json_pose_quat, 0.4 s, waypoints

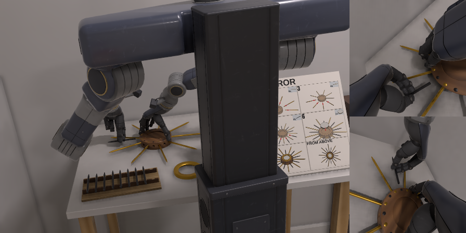R 540 83 830, -3 1 -100, 75 66 -1, 96, tips 15 -18 120, 21 112 122, 4 111 124, -13 106 122, -28 99 105. L 563 208 831, -27 4 -96, -95 13 27, 1, tips 15 -39 124, 24 -55 125, 7 -55 125, -10 -43 56, -22 -42 51. Base. Camera -773 248 1479, 90 -17 -40, -22 -97 -9
{"right": {"position": [0.540, 0.083, 0.830], "rotation": [0.017, -0.414, -0.910, 0.000], "gripper": 0.096, "thumb": [0.015, -0.018, 0.120], "index": [0.021, 0.112, 0.122], "middle": [0.004, 0.111, 0.124], "ring": [-0.013, 0.106, 0.122], "little": [-0.028, 0.099, 0.105]}, "left": {"position": [0.563, 0.208, 0.831], "rotation": [0.089, 0.650, -0.747, -0.106], "gripper": 0.001, "thumb": [0.015, -0.039, 0.124], "index": [0.024, -0.055, 0.125], "middle": [0.007, -0.055, 0.125], "ring": [-0.010, -0.043, 0.056], "little": [-0.022, -0.042, 0.051]}, "base": [0.000, 0.000, 0.000]}

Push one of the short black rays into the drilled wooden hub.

{"right": {"position": [0.538, 0.083, 0.827], "rotation": [0.019, -0.412, -0.911, 0.004], "thumb": [0.012, -0.004, 0.123], "index": [0.021, 0.096, 0.127], "middle": [0.004, 0.104, 0.125], "ring": [-0.012, 0.104, 0.122], "little": [-0.028, 0.100, 0.104]}, "left": {"position": [0.562, 0.206, 0.829], "rotation": [0.078, 0.654, -0.747, -0.090], "gripper": 0.000, "thumb": [0.017, -0.052, 0.119], "index": [0.023, -0.048, 0.123], "middle": [0.006, -0.050, 0.122]}}
